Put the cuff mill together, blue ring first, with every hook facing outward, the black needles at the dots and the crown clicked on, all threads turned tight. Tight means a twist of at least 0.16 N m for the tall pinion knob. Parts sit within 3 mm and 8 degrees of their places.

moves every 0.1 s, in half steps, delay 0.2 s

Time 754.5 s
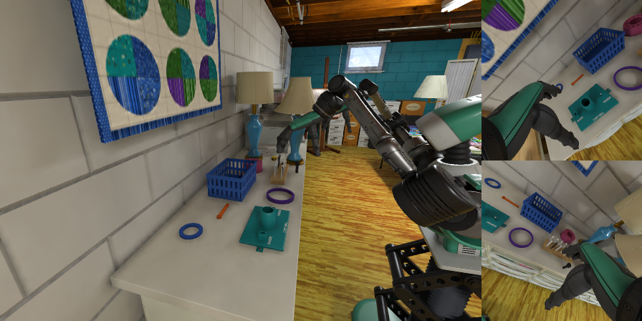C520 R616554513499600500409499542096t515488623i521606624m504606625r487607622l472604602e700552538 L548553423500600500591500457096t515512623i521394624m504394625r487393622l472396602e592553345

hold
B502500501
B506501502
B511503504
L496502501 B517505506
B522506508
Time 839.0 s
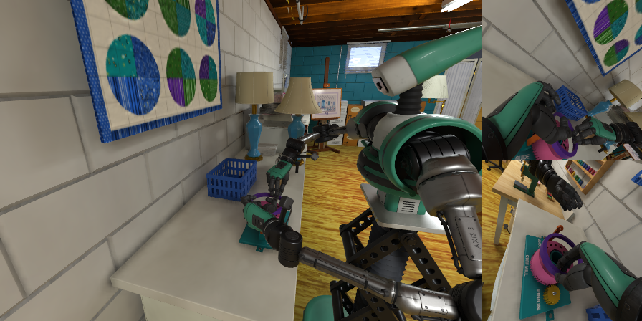C520 R536607448490599492428487431004t515538624i522557626m506557625r489543556l478542551e608564536 L516587405527502596596502473017t517475607i517431608m506456574r490459566l478460559e600587312

R501500502
hold
hold
hold
R500512500499500498500
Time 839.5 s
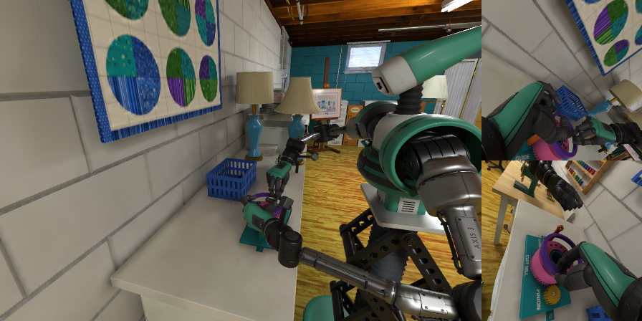C520 R536607448490599492428487431004t515538624i522557626m506557625r489543556l478542551e608564536 L516587405527502596596502473017t517475607i517431608m506456574r490459566l478460559e600587312

R499524503496500498500
R499528503496500498500
R501524502
R503520501
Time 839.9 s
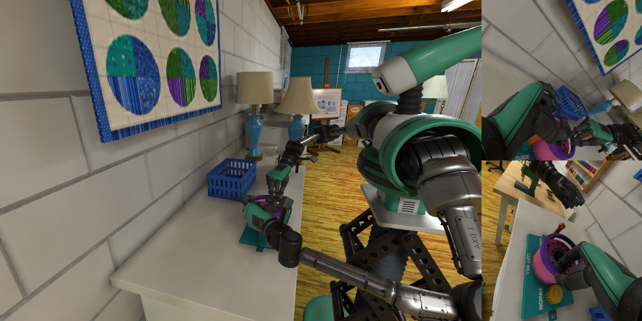C520 R536611448492599490428487432004t515538624i522557626m506557625r489543556l478542551e609566536 L516587405527502596596502473017t517475607i517431608m506456574r490459566l478460559e600587312

R500514500
Re498496501
hold
hold
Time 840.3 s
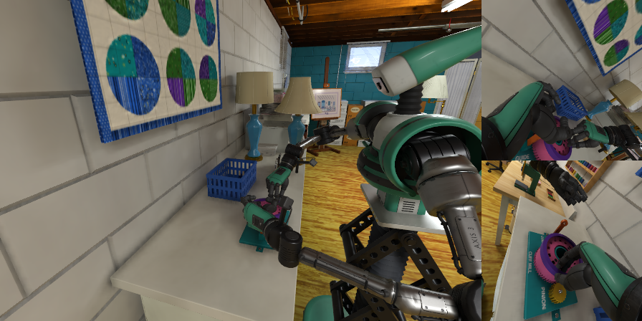C520 R536614448491599490428487432004t515538624i522556625m506557625r489543556l478542551e609567536 L516586405527502596596502473017t517475607i517431608m506456574r490459566l478460559e600587312

hold
Lt500504505i499492504m500499505r500500501
Lt501520514i499473508m498488524r499499515l501502506
Lt500540512i502453504m497454540r497476541l499494530
Lt498550497i504454495m498423528r494434544l495460545
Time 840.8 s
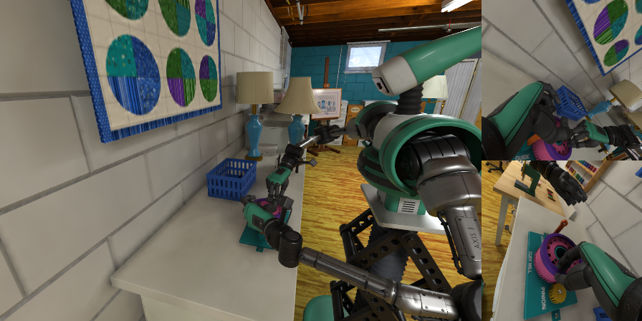C520 R536614448491599490428487432004t515538624i522556625m506557625r489543556l478542551e609566536 L516586405527502596596502473022t517478610i516426611m506456578r490460567l478461559e600587312

Lt495540487i505471492m500427507r498413519l488422523
Lt498521487i503485493l491424493
Lt500507493l496458481
Lt501503497r501492495l502487489
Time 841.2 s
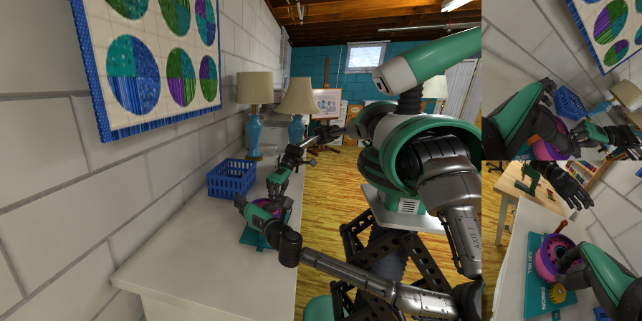C520 R536614448491599490428487432004t515538624i522556625m506557625r489543556l478542551e609566536 L516587405527502596596502473096t514532611i520375609m504377612r486385613l470403604e600587312

Rt503520492i499488495m499491495 L501500502498500501500t500497503i500502503m500503503r501503503l503500501
Rt501507498i500496499m500497499 L501504509488502504500t500491508i500508508m500510508r501510508l503507507
Rt500499500i500501500m500501500 L504508519476504507500t500489509i500513510m500513510r500512510l502510510
R502502499t500499500i499502500m500501500 L507510534457508512500t500489507i500515510m500513509r500512509l501510508
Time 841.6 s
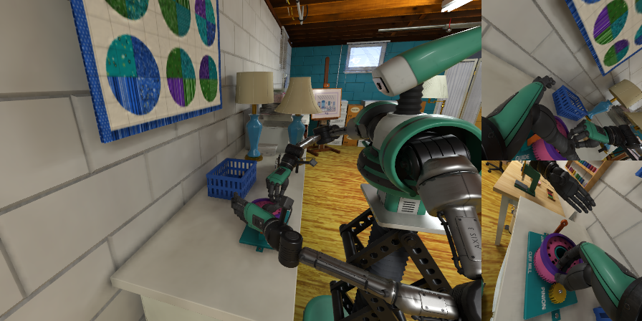C520 R536614448491599490428487432005t515537625i523556625m506557625r489543556l478542551e609566536 L517587406527506596596502473096t515532611i521373610m504374612r488374609l471381591e600586311

Rt500499500i499502500m500502500 L510514546444510517500i500508505m500506504r500505504l501504503
Rt500499500i499503500m500502500 L512516545442510521500t500495502i500505503m500505503r500506503l500503502
Rt501494499i500506500m500506500r500499501l500499501 L510518539444508521500t500496502i500503502m500504502e439426496
Rt501490499i501512500m500512500l500500503 L510518539446508520500t500498502i500501500m500501500e453486516
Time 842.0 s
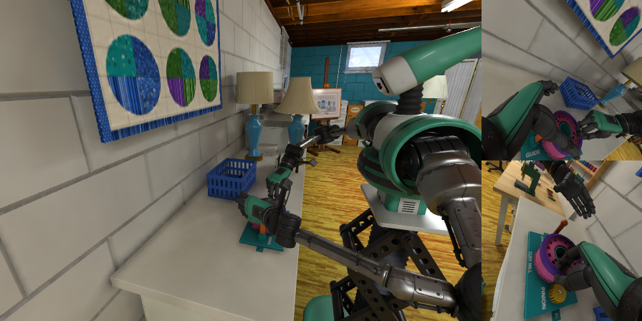C520 R536614448491599490428487432009t515535625i522558625m506559625r489543556l478542551e609566536 L519591413531537588594501466096t515522618i521386619m504385620r488385617l472390598e586566304

Rt500492500i502512500m500513501r500498506l500499503 L512518545443510523500t500501499i500504502m500503501
R500496500m500506501r500499504l501498506 L511522551438510526500t500504498i500501501m500501501
R498476501m500502501r500499507 L510522556436510530500t500497501i500498499m500499500
R499458506499502498500i500498500m500498500l500500503 L512522560435510533500t500492503i500499499m500499499
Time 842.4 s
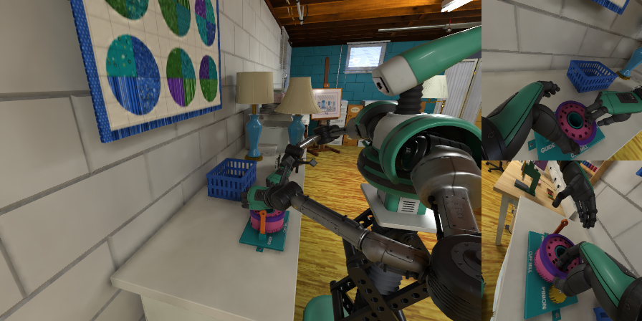C520 R536614448492599490428487432030t515526624i524570625m506571625r490541560l478540555e609566536 L522597422527577558590500457096t515520618i521390621m504389622r488388618l472391599e575569311

R504452519501508497500m500497500r500499503l501500502 L515524557436510534500t500497501i500501500m500500501
R507456539504514495500i500497500r500500502 L516522555440510532500t500499500m500501501
R512460570505524494500r500500501 L514518541454508525500t500497501i500503502m500502501
R517464595508532490500l500500501 L510512529469506519500i500503501m500502500
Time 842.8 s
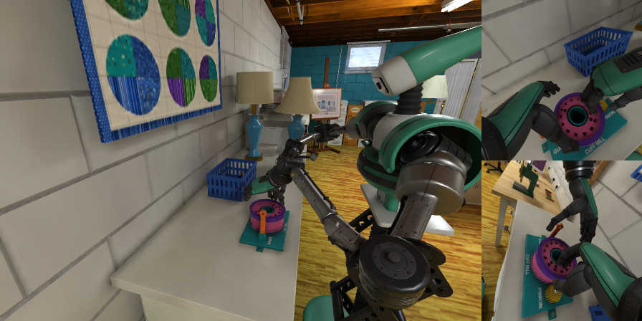C520 R537606451492599491425488434029t515525625i524569625m506569625r490540565l478539559e611562539 L524603432512597522587500451096t515515620i521389621m504388622r487388618l472391599e559579332

R519464616508540487500 L506508515481504511500i500503501m500502500
R522462623507544485500 L505504507489502505500t500504499i500498499m500499500
R523462628506546484500
R527464630504548485500 L500500500498500501500
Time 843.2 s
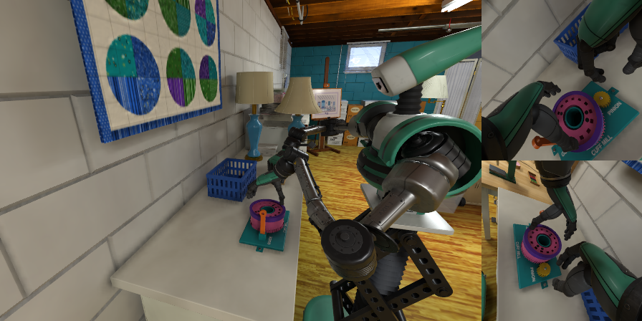C520 R541597475499600497409498458028t515525625i524568625m506568625r490541566l478539560e625555545 L525605437500600500585500448096t515513621i521392622m504390623r488388618l472391599e554581341

R535470629503550486500
R547474628502552489500
R556478624500556490500
R564482621500558493500
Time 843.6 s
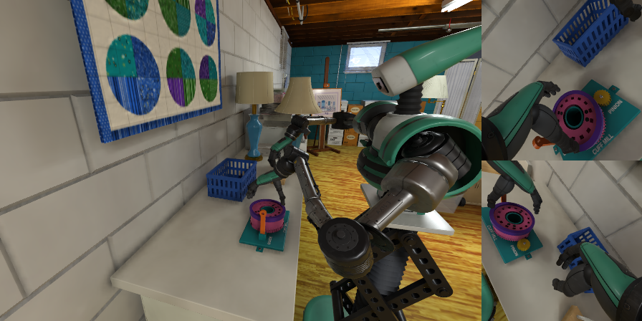C520 R548591499507600497401506488028t515525625i524568625m506568625r490541566l478539560e643547548 L525606437500600499585500448096t515517620i521389621m504389623r488388618l472391599e554581342

R569486620501558494500
R570488619501558494500e593468477
R572488618499560496500e582474470
R570490619499560496500e572480470
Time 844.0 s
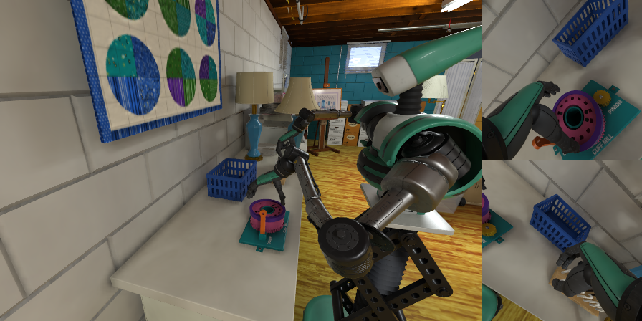C520 R562587524509599493405510530028t515525625i524568625m506568625r490541566l478539560e664539545 L525605437500600499585500448096t515517620i521389621m504389623r488388618l472391599e554581342

R570498619501562497500e557482470
R566510617502562499500e549484473
R560534612506562501500e532488480
R552560603511562502500
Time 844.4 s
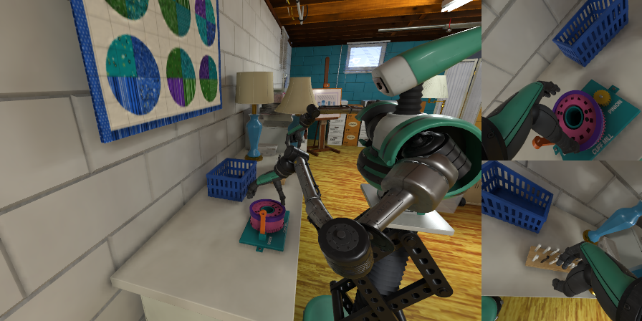C520 R577586549506599488428513568028t515525625i524568625m506568625r490541566l478539560e678535538 L525605437500600499585500448096t515517620i521389621m504389623r488388618l472391599e554581342

R536576584516556501500
R523576565516546501500
R513562544513532501500
R508544529510520500500
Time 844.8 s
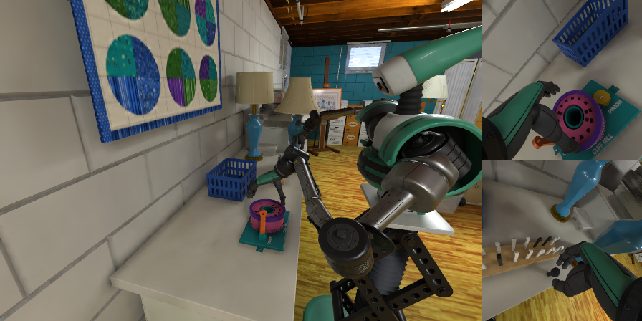C520 R587600571500600495466505594028t515525625i524568625m506568625r490541566l478539560e679534538 L525605437500600499585500448096t515517620i521389621m504389623r488388618l472391599e554581342

R504526517506512498500
R502514506504506499500
R501506502
R500502500
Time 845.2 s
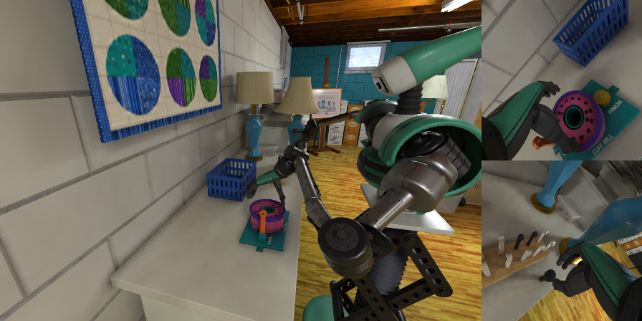C520 R588607575500600500476500597028t515525625i524568625m506568625r490541566l478539560e676535540 L525605437500600499585500448096t515517620i521389621m504389623r488388618l472391599e554581342

R500500500500500500500
hold
L500504500
L503516501
L504530499
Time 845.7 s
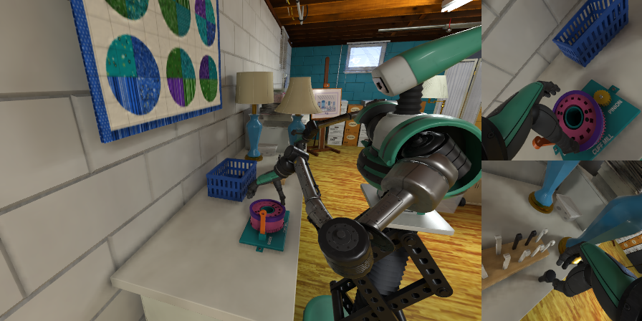C520 R588607575500600500476500597028t515525625i524568625m506568625r490541566l478539560e676535540 L525606437500600499585500448096t515517620i521389621m504389623r488388618l472391599e554581342

L504536499
L504536499
L502528499
L502520499
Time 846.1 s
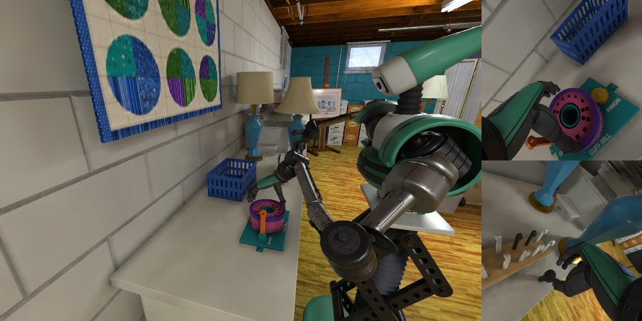C520 R588607575500600500476500597028t515525625i524568625m506568625r490541566l478539560e676535540 L526612437500600499585500448096t515517620i521389621m504389623r488388618l472391599e556583341

L502524499
L499530498
L499534498
L501536497t501496501e504502495
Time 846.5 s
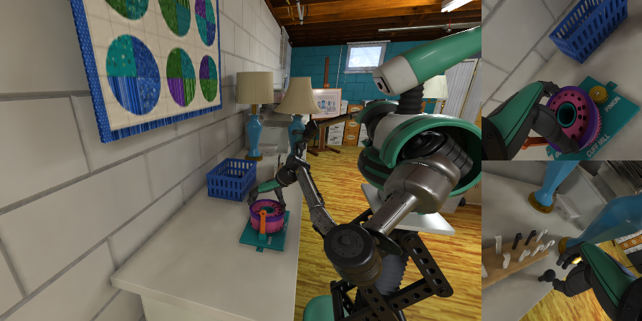C520 R589607575500600500476499597028t515525625i524568625m506568625r490541566l478539560e676535540 L526613437498600501585502448096t514517620i521389621m504388622r488388618l472391599e557584340

Lt501492503i500502501m500500501
L499530498
L499512498
R494500502 L499494498
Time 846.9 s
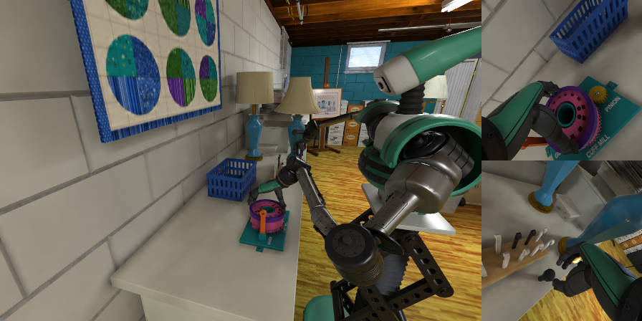C520 R589607575499600500476499597028t515525625i524568625m506568625r490541566l478539560e676535540 L526614437497600501585502448096t514518620i521390621m503388621r488388618l472391599e557583340

L499474498
L499460498m500502501
L500464500t500506498i500498500m500500501
L503478501
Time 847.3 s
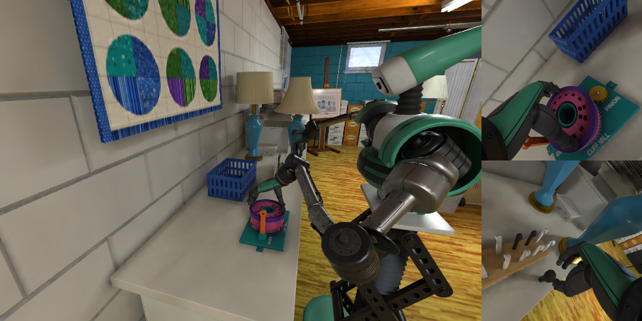C520 R588607576500600500476500597028t515525625i524568625m506568625r490541566l478539560e676535540 L526611437500600499585500448096t515511623i521391622m504389622r488388618l472391599e555582341

hold
L500498500
hold
hold
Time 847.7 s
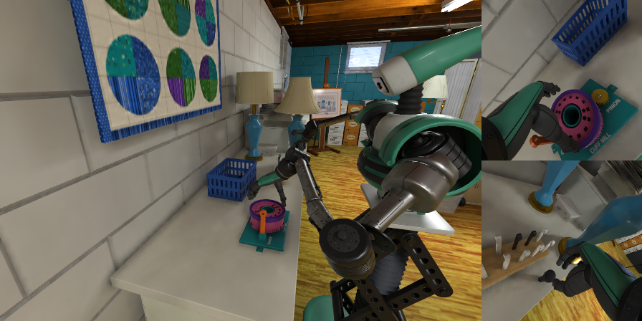C520 R588607576500600500476500597028t515525625i524568625m506568625r490541566l478539560e676535540 L527607437500600499585500448096t515517621i521389622m504388623r488388618l472391599e555581341

hold
Rt500497500i500504500m500503500 L499474496500502500500
Rt500491500i500509500m500509500 L494450487500504500500
Rt500491500i500510500m500510500 L481440465500512500500
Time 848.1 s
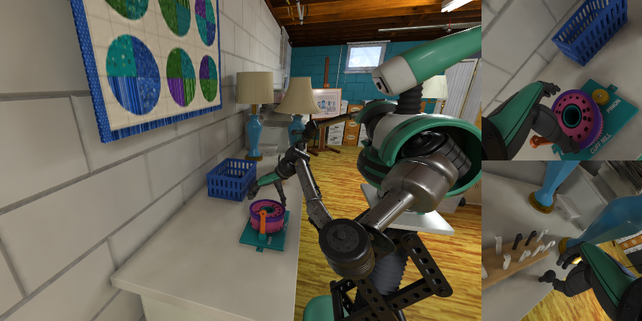C520 R588607575500600500476500597028t515525625i524568625m506568625r490541566l478539560e676535540 L526607437500600499585500448096t515517620i521389622m504388623r488388618l472391599e554581341

Ri500506500 L468448437500522500500
Rt500497500 L454464405500532500500
L444486383500540500500
L443504382502540499500
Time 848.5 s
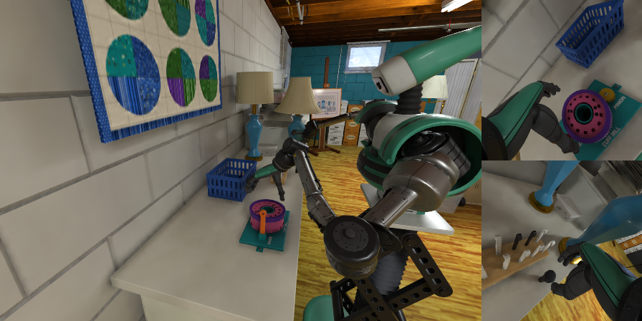C520 R588607576500600500476500597047t515516625i524578625m506578625r490541566l478539560e676535540 L520595425500600499576500435096t515517620i521389622m504388623r488388618l472391599e557573329

L450516396502536499500
L466532429500524500500
L480544460498514501500e521484478
L491538484
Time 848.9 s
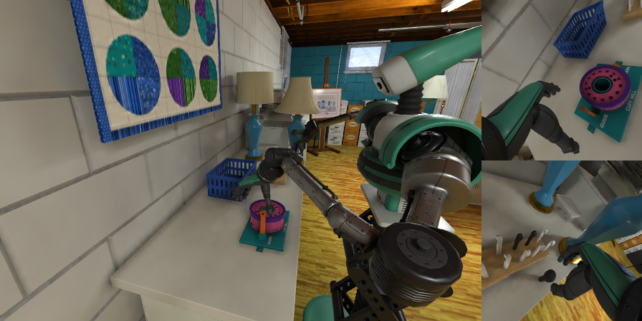C520 R588607575500600500476500597048t515516625i524578625m506579625r490541566l478539560e676535540 L510597405500600500559500419096t515517620i521389622m504388623r488388618l472391599e568564313

L497524495499502498500
L500512500
L500504500500500500500
hold
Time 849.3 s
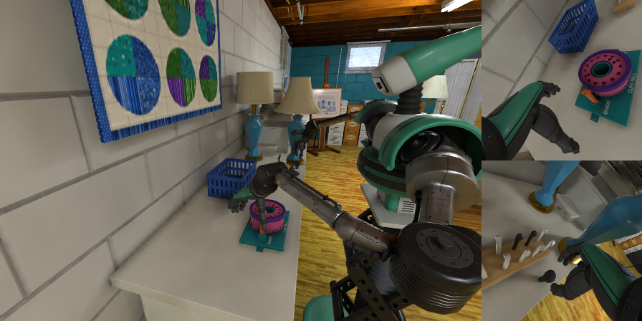C520 R588607576500600500476500597048t515516625i524578625m506579625r490541566l478539560e676535540 L509603401500600500556500417096t515517620i521389622m504388623r488388618l472391599e569563312

hold
R500520500
R497542499
R497552499
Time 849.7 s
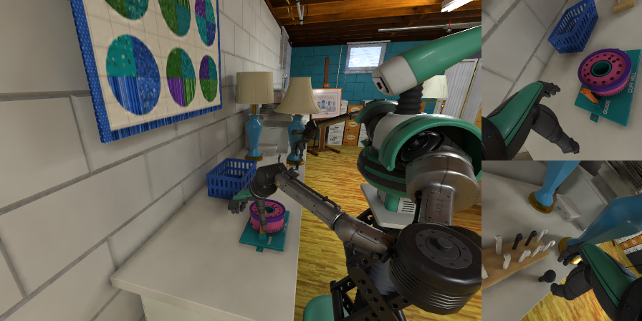C520 R588610576500600500476500597048t515516625i524578625m506579625r490541566l478539560e675535540 L508604401500600500556500417096t515517620i521389622m504388623r488388618l472391599e569563312

R499548498
R500534500
R500520500
R502508499
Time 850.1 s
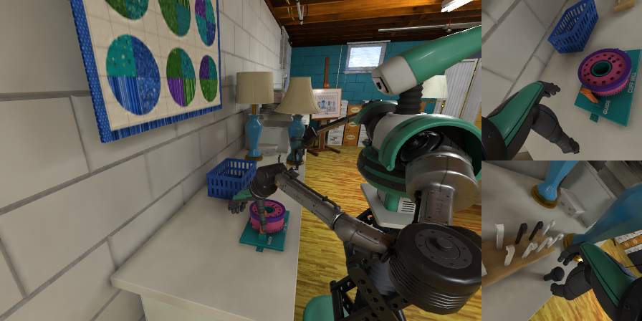C520 R588619576500600500476500597048t515516625i524578625m506579625r490541566l478539560e672536542 L508604401500600500556500417096t515517620i521389622m504388623r488388618l472391599e569563312

R502502499
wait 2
Rt500506500i500495500m500495500
hold
Rt500506500i500495500m500495500
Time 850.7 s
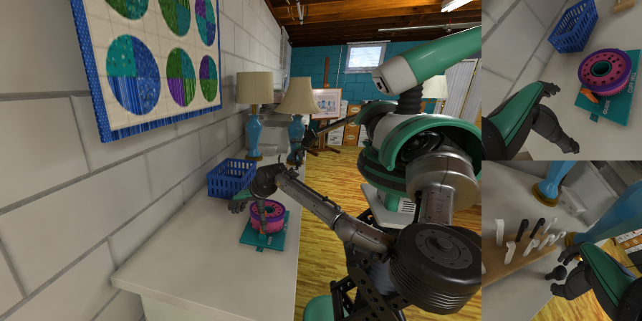C520 R588619576500600500476500597046t515517625i524577625m506578625r490541566l478539560e672537542 L508604401500600500556500417096t515517620i521389622m504388623r488388618l472391599e569563312

Rt500505500i500495500m500495500
Rt500504500i500496500m500495500
Rt500505500i500496500m500495500
Rt500505500i500496500m500495500
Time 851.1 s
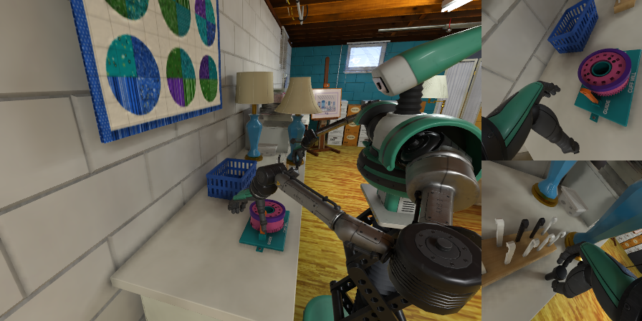C520 R588619576500600500476500597031t515524625i524570625m506570625r490541566l478539560e672537542 L508604401500600500556500417096t515517620i521389622m504388623r488388618l472391599e569563312

Rt500505500i500496500m500495500
Rt500500499i500495500m500500499
Rt500505499i500499500m500498499
Rt501513497i499497499m500495498r500500498l501500498
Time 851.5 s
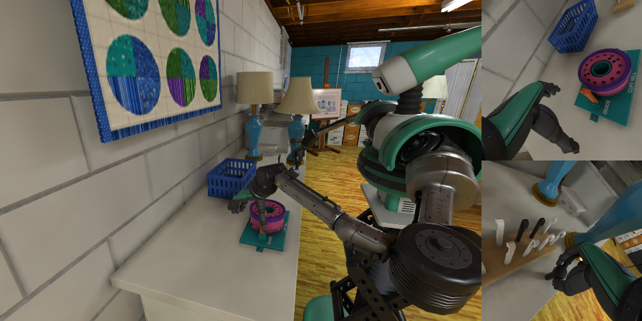C520 R588619576500600500476499597026t515526625i524567625m506567626r490541566l478539560e672537542 L508604401500600500556500417096t515517620i521389622m504388623r488388618l472391599e569563312

Rt502518495i499495498m500492497r500500497
Rt501514497m500493498l501500497
Rr500500497
R500490500m500492498r500500497l501500497
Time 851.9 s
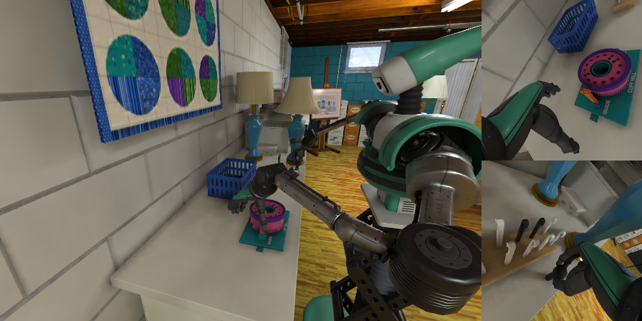C520 R588619576500600500476500597024t515528624i524567625m506568625r490541564l479539558e672537542 L508604401500600500556500417096t515517620i521389622m504388623r488388618l472391599e569563312

R500470500
R500448500t501514496r500500497l500500498
R500432500l500500498e519496489
R498436501t501515496i499494498r500501497l500501498
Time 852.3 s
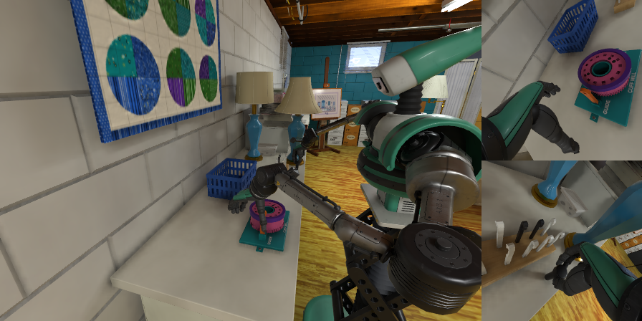C520 R588614575500600500476500597024t515528625i524566625m506567626r490540560l479539554e674535541 L508604401500600500556500417096t515517620i521389622m504388623r488388618l472391599e569563312

R500452500i499493498m500492497l500501498
R499452498500498500500r500501498
R497434495500494500500t501515496m500491497r500501498l500501499
R491420484500480500500t501516496l500501499
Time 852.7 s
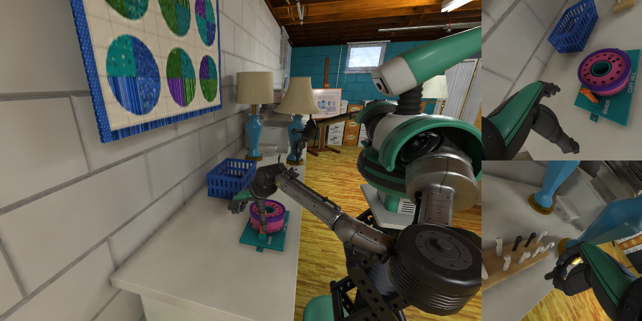C520 R588602575500600501476499597024t515528625i524566625m507567626r490541557l478540552e677535539 L508604401500600500556500417096t515517620i521389622m504388623r488388618l472391599e569564312

R486420469499462498500r500501499l500501499
R477436453499444498500 L502500499
R470462438500428500500t502517495r500501500e524502486
R467482431498418501500i498492498m499490496
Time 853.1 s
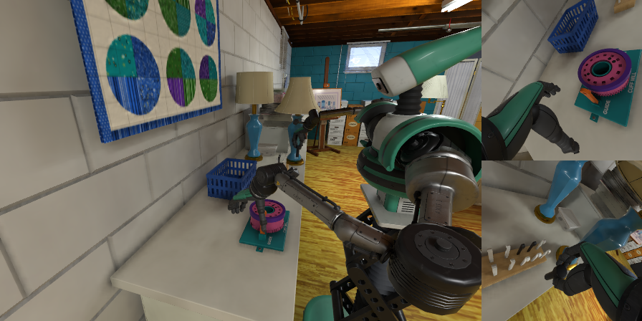C520 R586588571500600500458500591024t515528625i524566625m507567626r490542556l478541551e681533536 L508604401500600500556500417096t515517620i521389622m504388623r488388618l472391599e569563312

R466492429498414501500
R466500429498412501500
R464500427498412501500
R464500427498412501500e480518516
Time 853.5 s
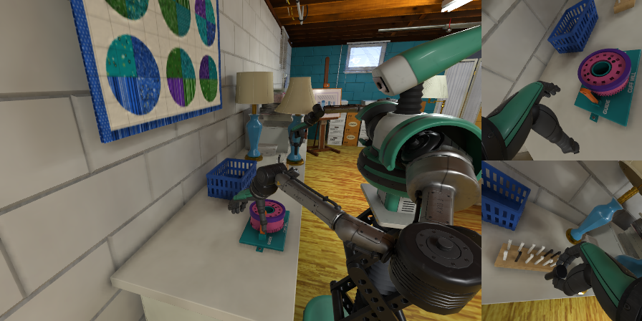C520 R578584554501600501410500545024t516528625i523566625m506567625r490543556l478542551e683533535 L509604401500600500556500417096t515517620i521389622m504388623r488388618l472391599e569563312

R464500427498412501500e465522524
R466502429498412501500e450524530
R466502426497414499500
R466502426498414501500
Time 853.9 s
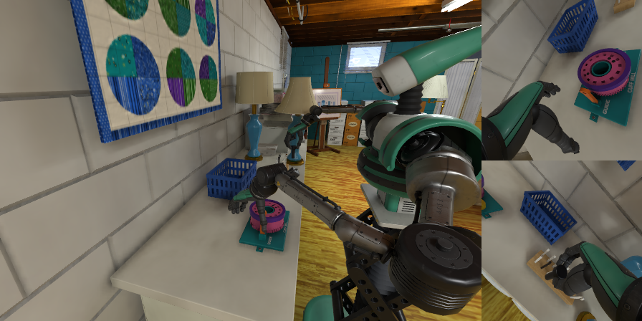C520 R571584541500600501400500490024t516528625i523566625m506567625r490543556l478542551e677537539 L509604401500600500556500417096t515517620i521389622m504388623r488388618l472391599e569563312

R464502427498412501500
R466500429500412500500t500518495i499492498m500491497
R466498429500414500500
R466500429500414500500
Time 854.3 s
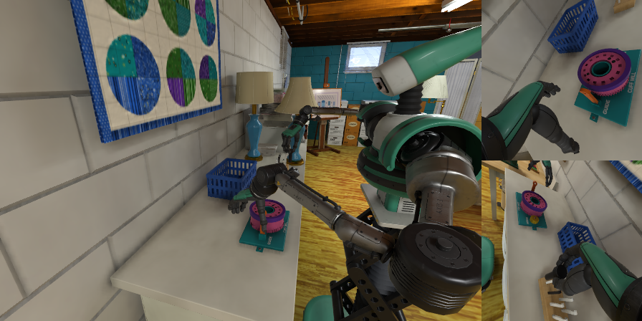C520 R563585524500600501431500428024t515528625i523566625m506567625r490543556l478542551e660541546 L509604401500600500556500417096t515517620i521389622m504388623r488388618l472391599e569563312

R466500426500414500500
R466500426498414501500
R466500429498414501500e373512485
R466500429500414500500e373508474
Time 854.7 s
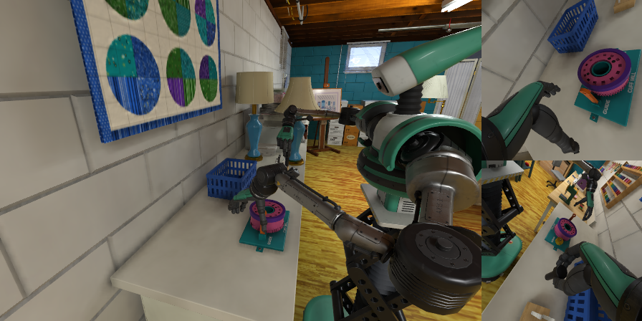C520 R556584511500600501479501402024t515528625i524566625m506567625r490543556l478542551e636546548 L509604401500600500556500417096t515517620i521389622m504388623r488388618l472391599e569563312

R464498427500414500500e371506461
R466500426500414500500e378506450
R466500426500414500500e382502438
R466500426500414500500e390496428
